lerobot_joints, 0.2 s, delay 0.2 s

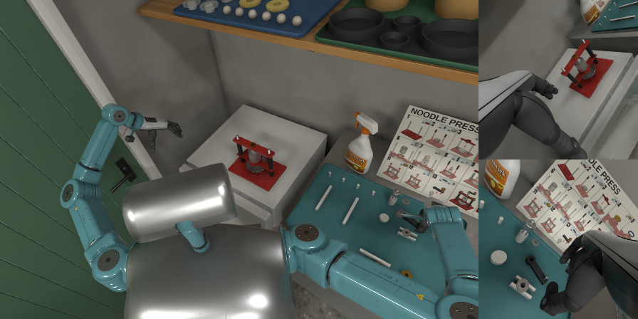R joints 76 140 -90 120 77 -37 32, 184 -634 122, 1 -1 -100, 76 -65 2, 24, tips 16 20 107, 17 73 108, 6 44 74. L joints 94 42 -59 81 97 -84 -20, 552 198 271, 0 -1 -100, -50 86 0, 96, tips 15 12 123, 21 -106 124, 4 -106 125. Torso joints 341. Base. Camera -199 -162 986, 65 8 -76, -5 -99 -15
{"right_j1.pos": 76.2, "right_j2.pos": 140.2, "right_j3.pos": -90.4, "right_j4.pos": 120.4, "right_j5.pos": 76.8, "right_j6.pos": -36.6, "right_j7.pos": 32.1, "right_grip.pos": 24, "right_thumb_x.pos": 16.4, "right_thumb_y.pos": 20.2, "right_thumb_z.pos": 106.7, "right_index_x.pos": 16.5, "right_index_y.pos": 73.5, "right_index_z.pos": 107.5, "right_middle_x.pos": 6.0, "right_middle_y.pos": 43.9, "right_middle_z.pos": 74.1, "left_j1.pos": 93.6, "left_j2.pos": 41.5, "left_j3.pos": -59.5, "left_j4.pos": 80.6, "left_j5.pos": 96.9, "left_j6.pos": -83.6, "left_j7.pos": -20.1, "left_grip.pos": 100, "left_thumb_x.pos": 15.2, "left_thumb_y.pos": 12.0, "left_thumb_z.pos": 123.1, "left_index_x.pos": 21.2, "left_index_y.pos": -105.7, "left_index_z.pos": 124.2, "left_middle_x.pos": 4.1, "left_middle_y.pos": -106.2, "left_middle_z.pos": 125.3, "t1.pos": 341.3, "forward.pos": 0.0, "left.pos": 0.0, "turn_left.pos": 0.0}

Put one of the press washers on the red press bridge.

{"right_j1.pos": 83.3, "right_j2.pos": 136.0, "right_j3.pos": -106.0, "right_j4.pos": 116.2, "right_j5.pos": 62.6, "right_j6.pos": -30.3, "right_j7.pos": 37.7, "right_grip.pos": 24, "right_thumb_x.pos": 15.9, "right_thumb_y.pos": 19.6, "right_thumb_z.pos": 106.3, "right_index_x.pos": 16.6, "right_index_y.pos": 73.6, "right_index_z.pos": 107.5, "right_middle_x.pos": 6.8, "right_middle_y.pos": 43.9, "right_middle_z.pos": 73.9, "left_j1.pos": 93.5, "left_j2.pos": 41.6, "left_j3.pos": -59.5, "left_j4.pos": 80.7, "left_j5.pos": 96.9, "left_j6.pos": -83.6, "left_j7.pos": -20.1, "left_grip.pos": 100, "left_thumb_x.pos": 15.2, "left_thumb_y.pos": 12.0, "left_thumb_z.pos": 123.1, "left_index_x.pos": 21.2, "left_index_y.pos": -105.7, "left_index_z.pos": 124.2, "left_middle_x.pos": 4.1, "left_middle_y.pos": -106.2, "left_middle_z.pos": 125.3, "t1.pos": 342.1, "forward.pos": -0.2, "left.pos": 0.0, "turn_left.pos": 0.0}
